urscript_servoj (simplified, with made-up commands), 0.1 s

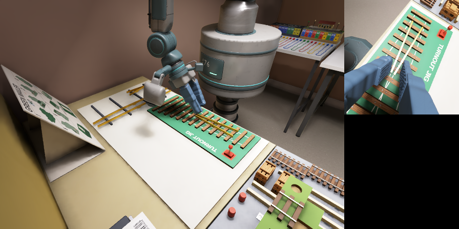R joints -7 51 125 66 35 7, 377 176 745, -24 49 -84, 90 44 0, 20. Torso joints 172. Base. Camera 744 575 1126, -43 -67 -60, -83 56 -2
servoj([-0.1302, 0.8855, 2.1780, 1.1438, 0.6102, 0.1178])
rq_move(199)
set_torso([0.172])
set_base([0.000, 0.000, 0.0000])

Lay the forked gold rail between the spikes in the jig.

servoj([-0.0478, 0.9174, 2.0896, 0.8650, 0.7049, 0.1735])
set_base([0.000, 0.000, -0.0002])
